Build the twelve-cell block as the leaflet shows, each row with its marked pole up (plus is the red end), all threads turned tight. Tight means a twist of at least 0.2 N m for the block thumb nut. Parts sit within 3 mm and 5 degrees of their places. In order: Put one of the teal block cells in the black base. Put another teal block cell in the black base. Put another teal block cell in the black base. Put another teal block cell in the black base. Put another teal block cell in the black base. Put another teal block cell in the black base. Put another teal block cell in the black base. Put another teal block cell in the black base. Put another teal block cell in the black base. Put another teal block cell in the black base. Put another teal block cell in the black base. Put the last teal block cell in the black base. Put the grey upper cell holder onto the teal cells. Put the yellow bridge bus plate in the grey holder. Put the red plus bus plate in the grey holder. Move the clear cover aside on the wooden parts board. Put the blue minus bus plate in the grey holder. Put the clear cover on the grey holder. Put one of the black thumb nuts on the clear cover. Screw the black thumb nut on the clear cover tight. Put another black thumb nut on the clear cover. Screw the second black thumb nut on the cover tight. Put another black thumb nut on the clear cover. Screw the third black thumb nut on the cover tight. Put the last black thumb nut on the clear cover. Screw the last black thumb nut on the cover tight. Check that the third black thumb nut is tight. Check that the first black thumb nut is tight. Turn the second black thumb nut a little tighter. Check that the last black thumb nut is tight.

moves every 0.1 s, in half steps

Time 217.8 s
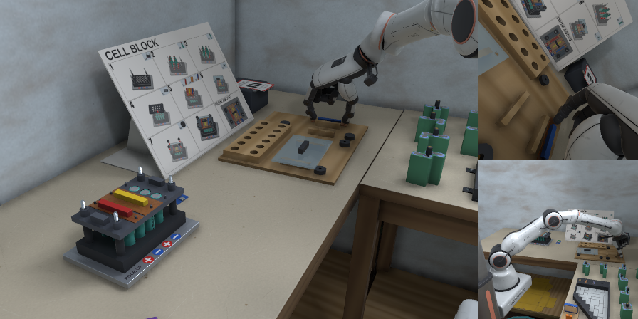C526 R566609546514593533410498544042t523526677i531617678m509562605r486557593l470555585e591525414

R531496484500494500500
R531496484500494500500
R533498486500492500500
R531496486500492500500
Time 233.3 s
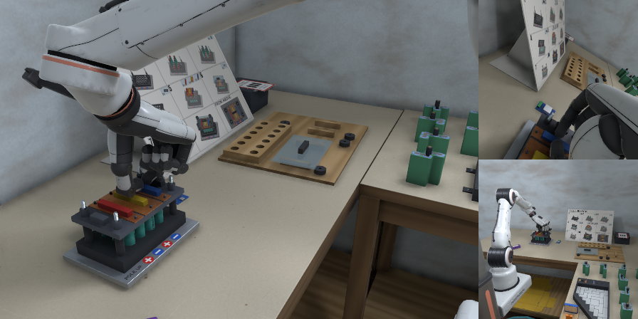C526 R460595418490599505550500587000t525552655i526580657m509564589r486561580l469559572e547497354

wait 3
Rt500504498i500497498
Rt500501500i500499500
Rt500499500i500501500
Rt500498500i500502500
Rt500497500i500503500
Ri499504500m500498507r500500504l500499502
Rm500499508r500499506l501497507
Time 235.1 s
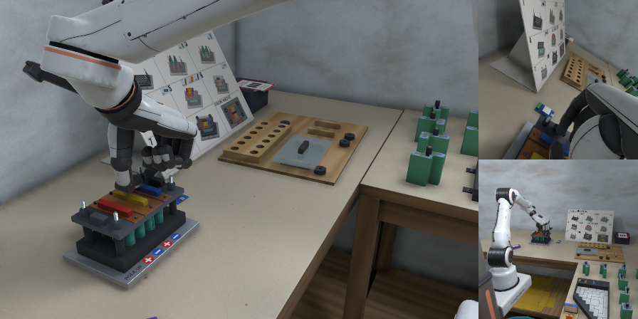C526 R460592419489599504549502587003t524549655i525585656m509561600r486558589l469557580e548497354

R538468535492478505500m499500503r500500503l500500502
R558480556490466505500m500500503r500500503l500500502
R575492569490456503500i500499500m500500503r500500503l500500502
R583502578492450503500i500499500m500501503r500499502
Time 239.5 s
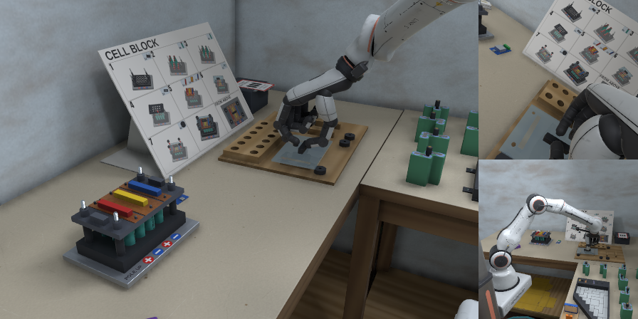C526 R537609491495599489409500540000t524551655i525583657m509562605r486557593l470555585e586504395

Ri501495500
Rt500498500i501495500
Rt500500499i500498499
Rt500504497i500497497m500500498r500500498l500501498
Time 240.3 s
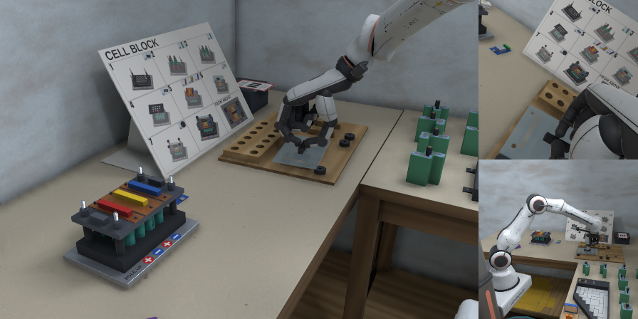C526 R537609491495599489409500540000t524552654i526580656m509562599r486557588l470556579e586504395

Rm500500496r500500496
Ri501493497m500500496r499501496l500501497
Rm500500496r499501496l500501497
R500488498m500500496r499501496l500501497
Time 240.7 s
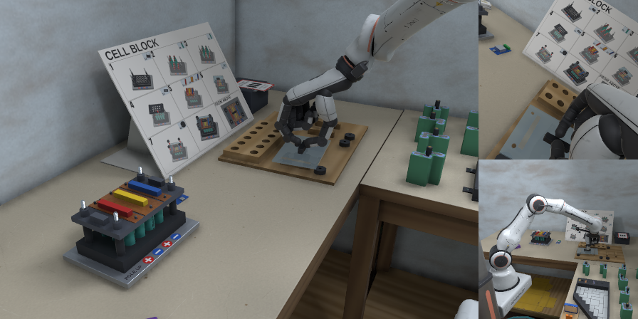C526 R537609491495599489409500540000t524552655i526580657m509562593r486558583l470558575e586503395

R500472498m500500496r500501497l500501497
R493458489
R480454477m500502498r500502498l500501498
R461456459500502500500
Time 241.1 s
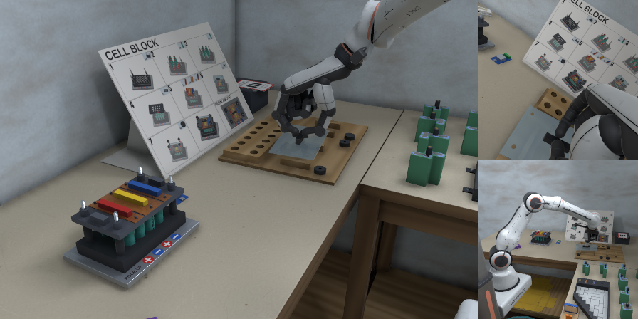C526 R534600488495599490409500541000t524552655i526580657m509563590r486559580l469559572e586501391

R442462440
R431468427500502500500r499502499
R427472425500504500500
R425476425
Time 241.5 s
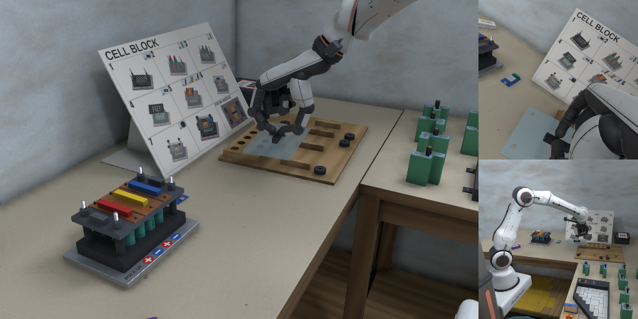C526 R519594473495599490410500543000t524552655i526580657m509564589r485561579l469559572e583493379

R427478425498502500500
R427478425498504500500
R429476427
R427476425500502502500
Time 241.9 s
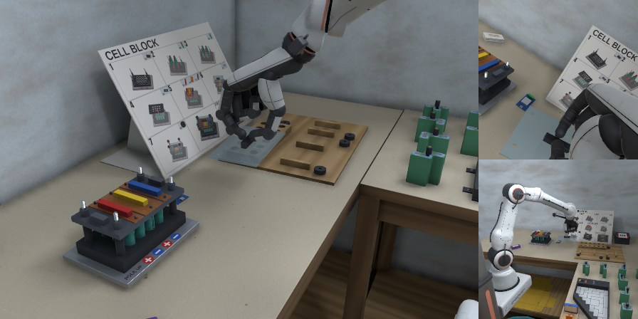C526 R505590458495599489411501545000t524552655i526580657m509564589r485561579l469559572e580489368

R427476425500504502500
R427478425500504502500
R427476425500504500500
R427476425
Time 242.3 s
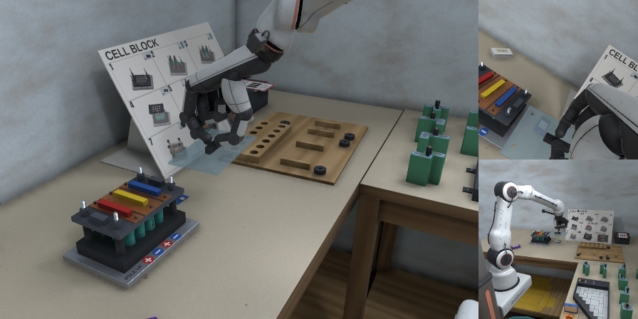C526 R486585440495599490412501548000t524552655i526580657m509564589r485561579l469559572e580486358

R427476425500502502500
R429478427500504502500
R429478427
R427480427500504502500
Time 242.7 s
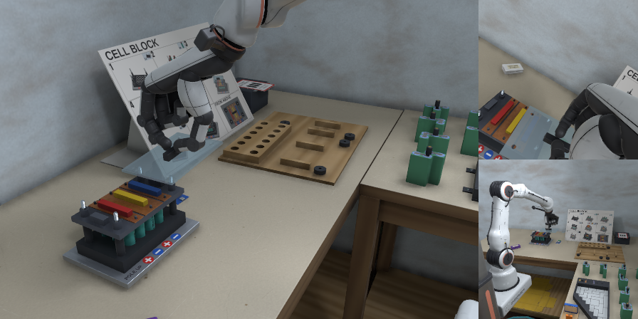C526 R470581424495599490414501550000t524552655i526580657m509564589r485561579l469559572e578485353

R427482425
R435492431500502502500
R448508446500502502500
R466524466498502502500
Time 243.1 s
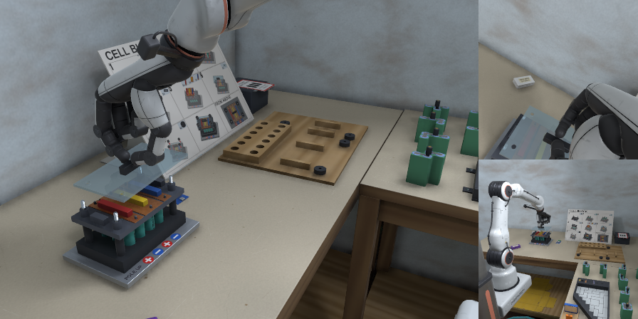C526 R458580412495599491414500552000t524552655i526580657m509564589r485561579l469559572e575486351

R487532485
R500528496
hold
hold
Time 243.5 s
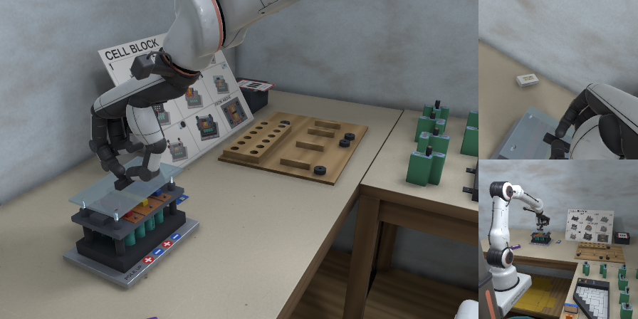C526 R456586409494599490415500552000t524552655i526580657m509564589r485561579l469559572e573486352

hold
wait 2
Rt502508496
R504498502
hold
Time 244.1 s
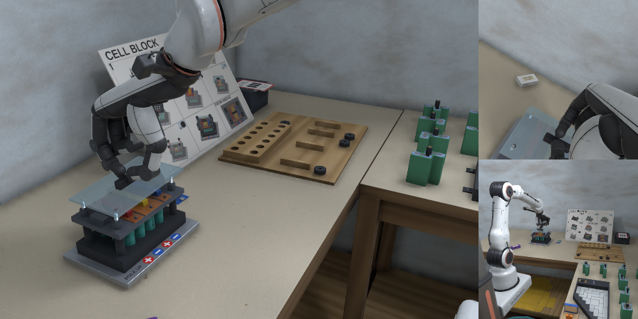C526 R456586410494599490415500552000t524552655i526580657m509564589r485561579l469559572e573486352

hold
hold
R502500500500500502500
R500504500498498504500
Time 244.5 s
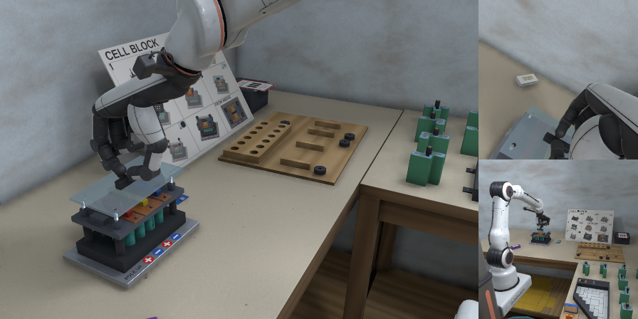C526 R456586410494599490415500552000t524552655i526580657m509564589r485561579l469559572e573486352

R500506500498496506500
R500508500
R502510500
R502510500
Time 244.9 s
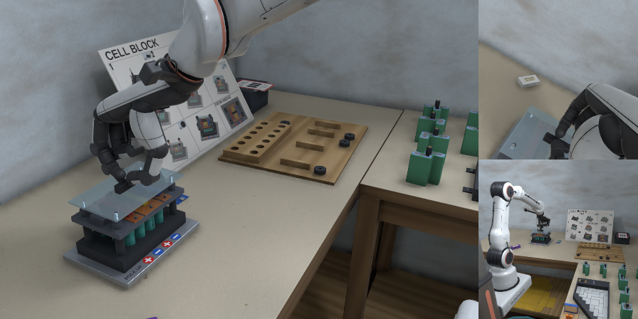C526 R455588410491599488414498551000t524552655i526580657m509564589r485561579l469559572e572487353

R502508500
R502508500
R504508500
R504506500
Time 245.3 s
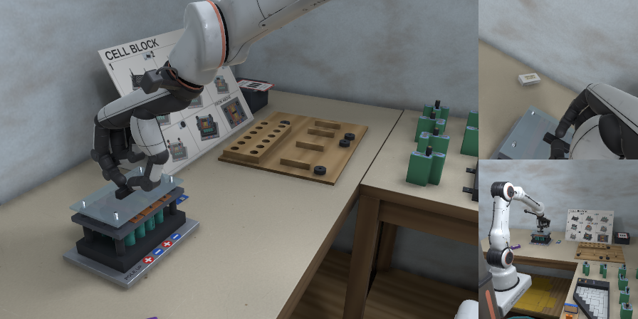C526 R455591410491599488414498551000t524552655i526580657m509564589r485561579l469559572e572487353

R502502500
hold
R502498500
hold
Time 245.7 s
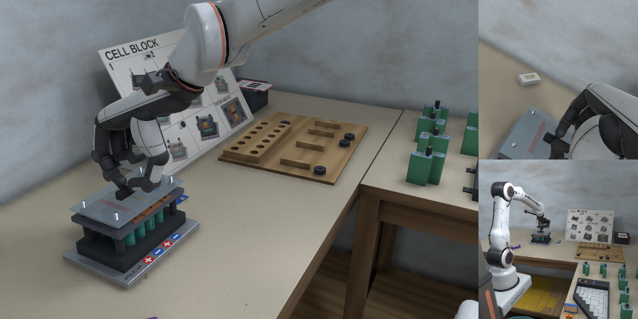C526 R455591410491599488414498551000t525552655i526580657m509564589r485561579l469559572e572487353

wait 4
Rt502505498i501496498
Rt500501500i500499500
Rt500499500i500501500
Rt500498500i500502500
Rt500497500i500503500
Rt500494500i499507500m500498506r500498505l501498505
Rt499489500i498511500m500499508l500498504
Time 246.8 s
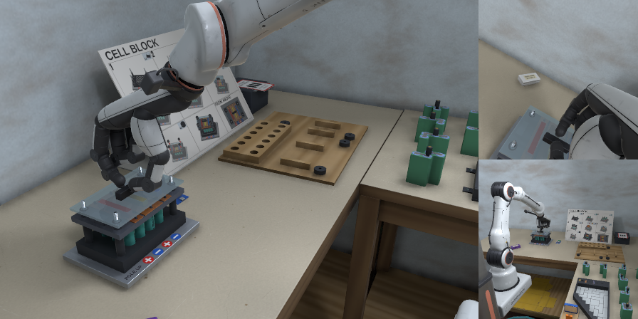C526 R455591410491599489414498551004t525549655i526584657m509563591r485561581l469559573e572487353

Rt500491500m500500508r500497509l501497508
Rt500495500m500500508r500499506l501499504
Rm500499507r500500505
Rm500499505r500500503l501500502
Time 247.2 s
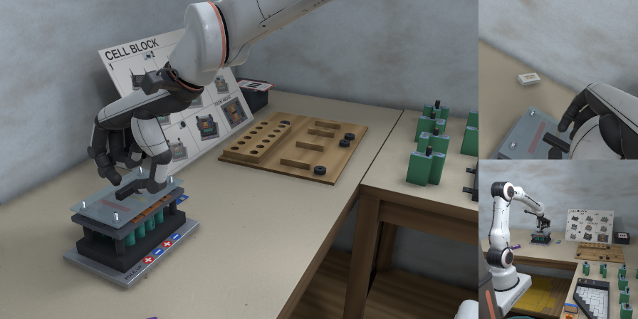C526 R455591410491599488414498551016t524540655i524593657m509562602r486558589l469556580e572487353

Rr500500503
Rm500500502r500500503l500500502
Rr500499502l500500503
hold
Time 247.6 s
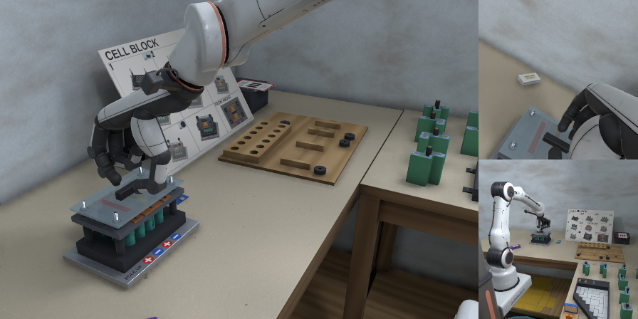C526 R455591410491599488414498551016t524540655i524593657m509562605r486558593l469556583e572487353

Rr500499501
R502492500
R504478500
R512466507
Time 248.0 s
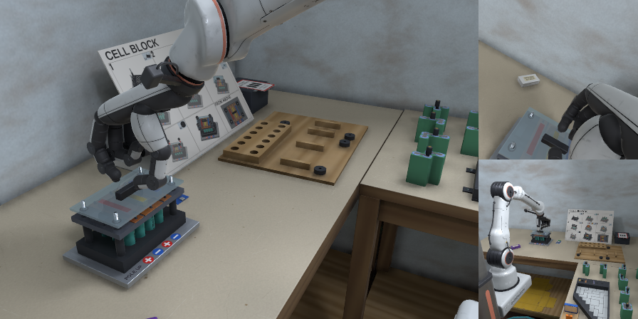C526 R456588410491599489414498551016t524540655i524593657m509562605r486557594l469556584e572487353

R530470524500502500500
R551482544500504500500
R570494559500504500500
R578504567500504498500
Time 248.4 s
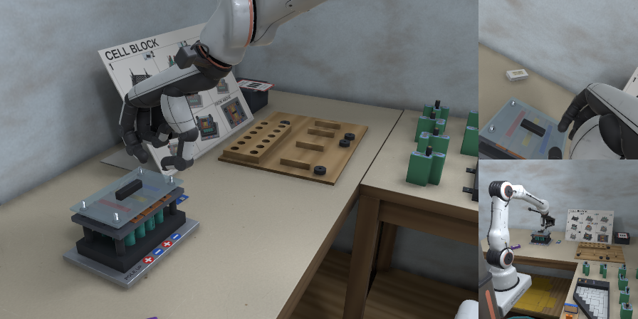C526 R468585421491599489415498553016t524540655i524593657m509562605r486557594l469556584e577485352

R581512570500506498500
R581514570500506498500
R581514570500506498500
R581514570500506498500
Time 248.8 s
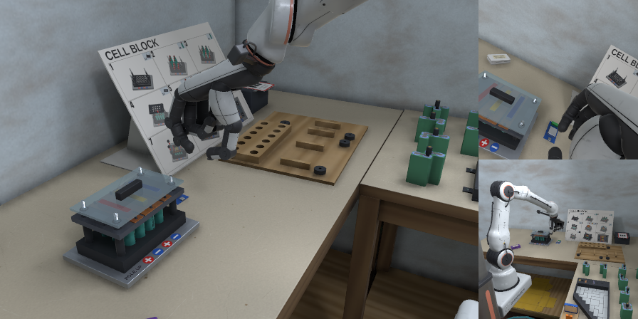C526 R483588434491599489417498556016t524540655i524593657m509562605r486557594l469556584e581485354

R580514568500506498500
R580514568500506498500
R581514570502506498500
R579514570
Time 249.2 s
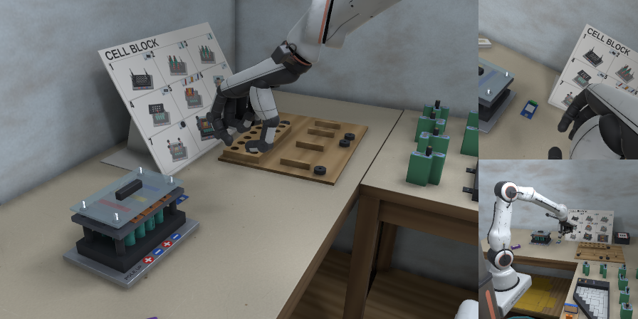C526 R503592452490599490420499560016t524540655i524593657m509562605r486557594l469556584e582486359

R581514570502504498500
R580514568500506498500
R580514568500506496500
R577512569502506496500
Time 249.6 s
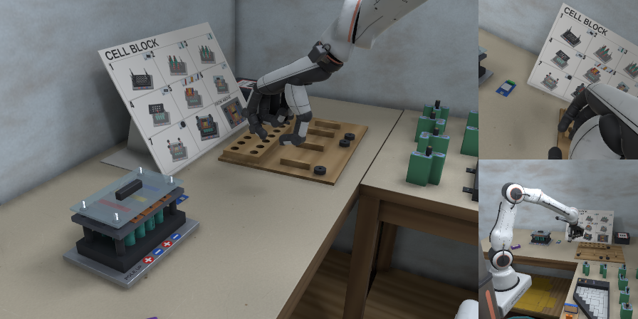C526 R520595467491599490422499563016t524540655i524593657m509562605r486557594l469556584e584488367

R580514568502506498500
R580514568500506498500
R581514570500506498500
R579514570502506498500
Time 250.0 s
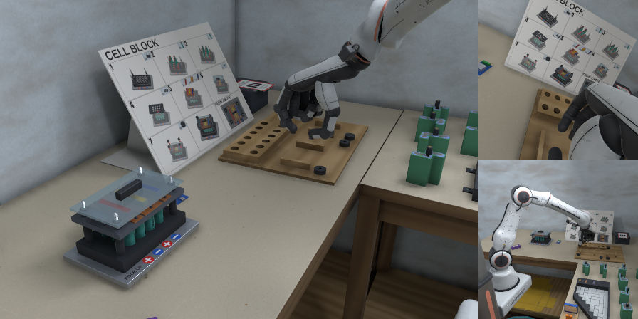C526 R538598483491599490425500566016t524540655i524593657m509562605r486557594l469556584e587492377

R580514568502506498500
R578512565502506498500
R580514568502506498500
R576520565502506498500
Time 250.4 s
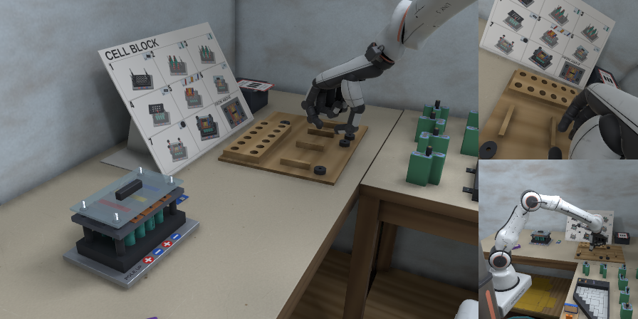C526 R555602498491599491428500569016t524540655i524593657m509562605r486557594l469556584e591498387

R574528563502506498500
R559534550502504500500
R534536528
R513530509502502498500
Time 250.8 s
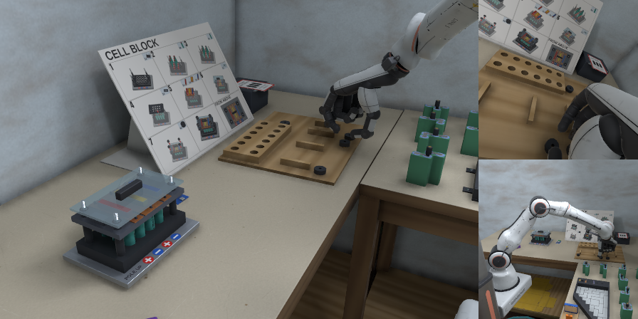C526 R566610507491599491430500571016t524540655i524593657m509562605r486557594l469556584e596505398

R502514500
hold
hold
R498498498500500500500
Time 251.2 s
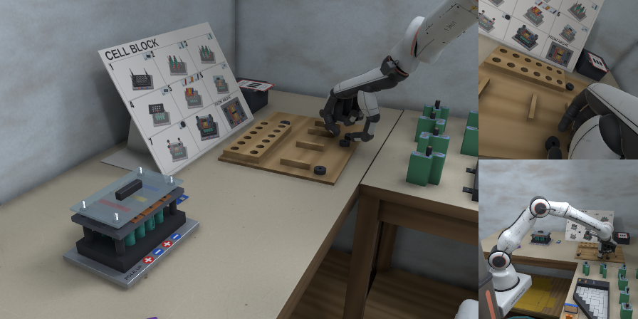C526 R566611508492599492430500571016t524540655i524593657m509562605r486557594l469556584e596506398

hold
R500502498
R500510496
R500518496
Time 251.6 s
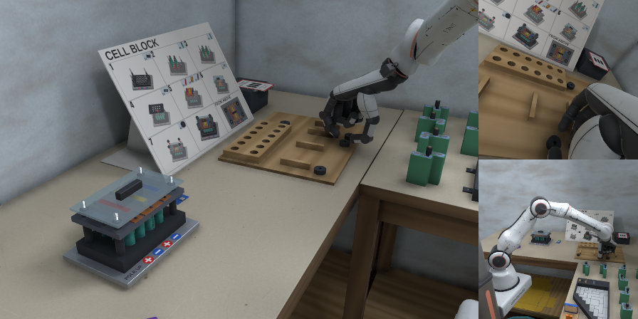C526 R566613507491599491430500571016t524540655i524593657m509562605r486557594l469556584e596506399

R500520496
R500514496
R500506498
hold
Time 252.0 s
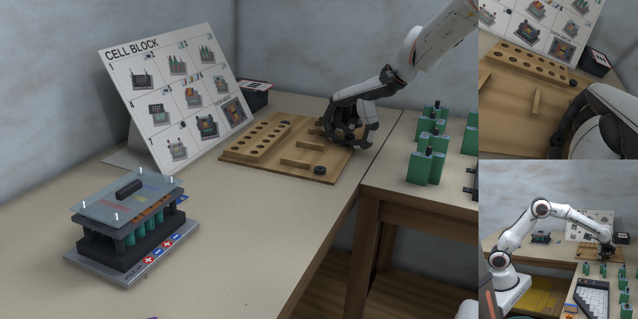C526 R566615507491599491430500571016t524540655i524593657m509562605r486557594l469556584e596507399

R500498498
hold
hold
hold
R498498496
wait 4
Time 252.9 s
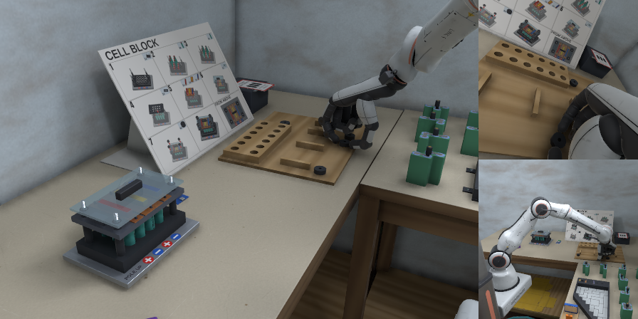C526 R566616507491599491430500571016t524540655i524593657m509562605r486557594l469556584e596507399

R498502498
R498504498
R500506498
R500498498
hold
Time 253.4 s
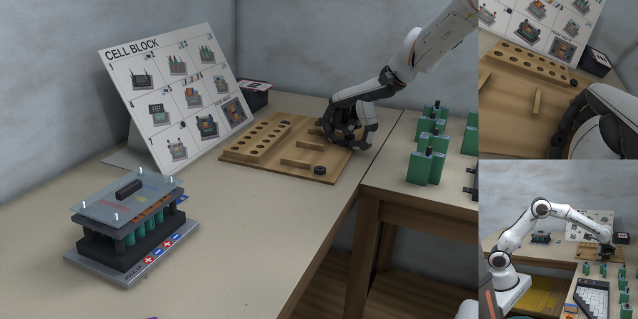C526 R565616507491599491430500571016t524540655i524593657m509562605r486557594l469556584e596507400

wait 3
Ri500500499
R500498496t500503500i500496500
Rt500505500i501495500
Ri501495500
Rt500503500i501495500
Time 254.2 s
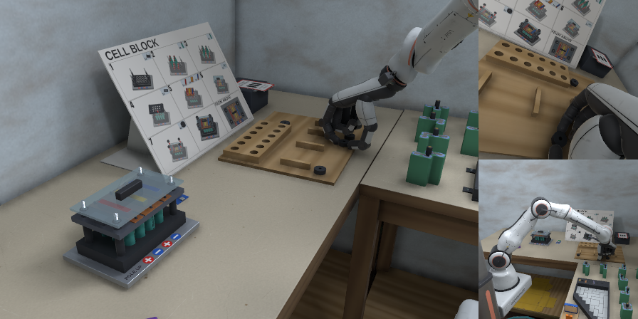C526 R565616507491599491430500571010t524544655i525589657m509562606r486557594l469556584e596507399

Rt500500499i500498499m499500499
Rt501503497i501495497m500500496r500501496l501500497
R500498498t501508496i501492495m500499495r500500496l501501496
Rm500500495r500500496
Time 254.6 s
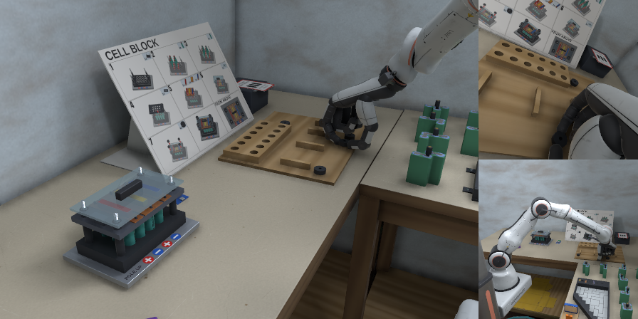C526 R565616507491599491430500571009t525544654i525587656m509562602r486557591l470556582e596507400

Rt501509497i501491497m500500495r500500496l501501496
Rm500500496r500500496
Rm500500496r500501496l501501497
Rm500500496r500501496l500501497
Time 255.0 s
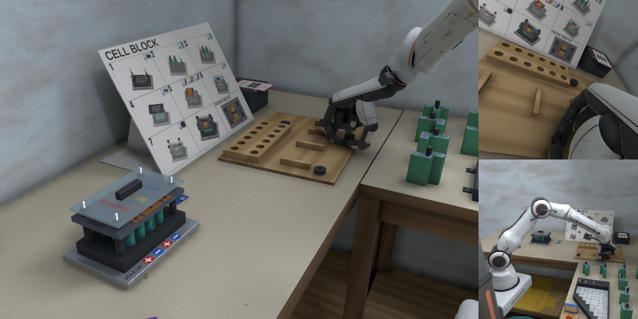C526 R565616507491599491430500571008t525545654i525586656m509562595r486558585l470558577e596507399

Rm500500496r500501496l500501497
R500494498m500500496r500501496l500501497
R500478498
R494460494m500501497r499502498l500501498
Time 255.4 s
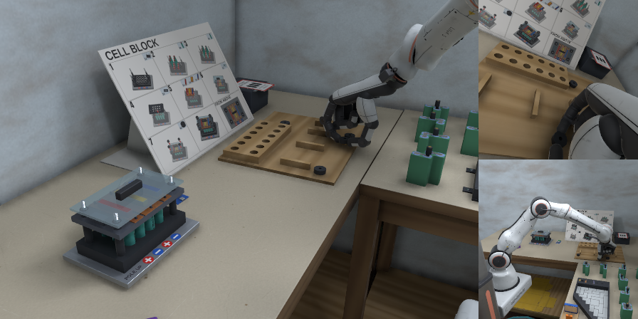C526 R565613507491599491430500571008t525545654i525586656m509562591r486559581l469559573e596507399

R475454478500502500500
R455456459500504500500m500502498r499502498
R434464441500504500500
R421470430500504500500
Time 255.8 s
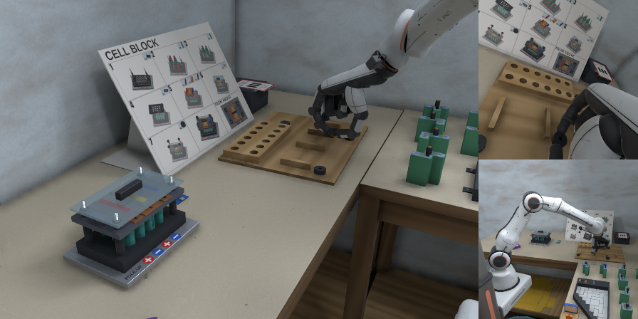C526 R554605497491599492432500573009t525545654i525586656m509564589r485561580l469560572e592499390

R415476424500504500500
R417480426500506500500
R415482426498506500500
R413480426498504500500
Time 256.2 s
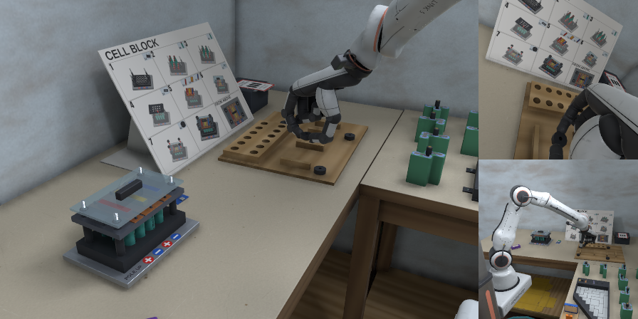C526 R535601481491599492436500576010t525545654i525586656m509564588r485561580l469560572e587491376

R415480426500504500500
R417480426500504500500
R417480426498504502500
R417480426498504502500
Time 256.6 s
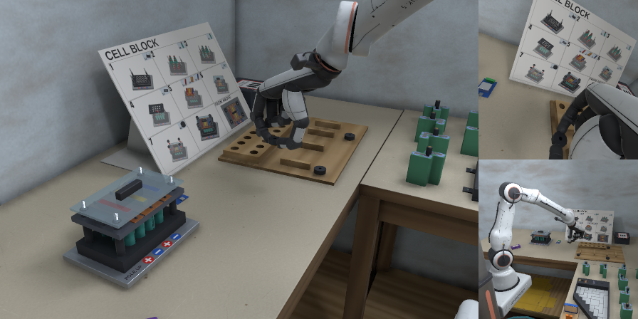C526 R519597467491599493438500578010t525545654i525586656m509564588r485561580l469560572e584487364

R417482426500506500500
R415482426500506500500
R415480428498504502500
R415480426498504502500
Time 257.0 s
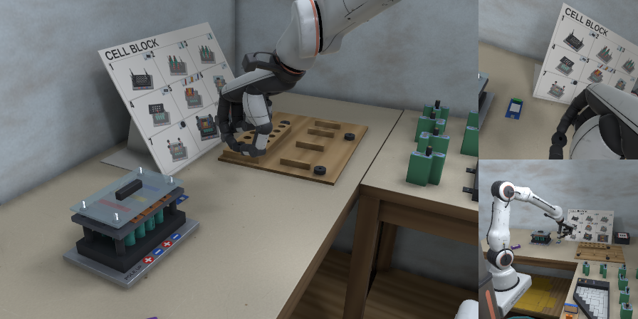C526 R500594451491599493441500581010t525545654i525586656m509564588r485561580l469560572e582485355

R417480428500506502500
R415480426498506502500
R417480426498506502500
R415480426500506502500
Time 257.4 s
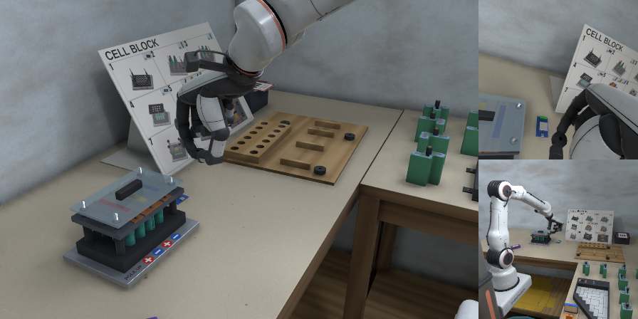C526 R482590435490599493445500583010t525545654i525586656m509564588r485561580l469560572e580485351

R417482428500506502500
R417482428498504502500
R417482426498504502500
R417482426498506502500
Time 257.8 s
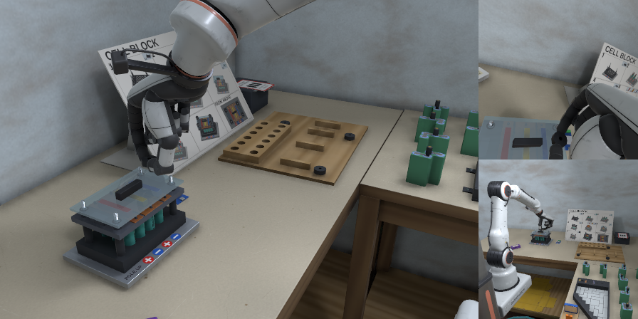C526 R463586419490599494448500586010t525545654i525586656m509564588r485561580l469560572e575486349

R417482426498506502500
R419488428500504500500
R428500437500504500500
R439514448
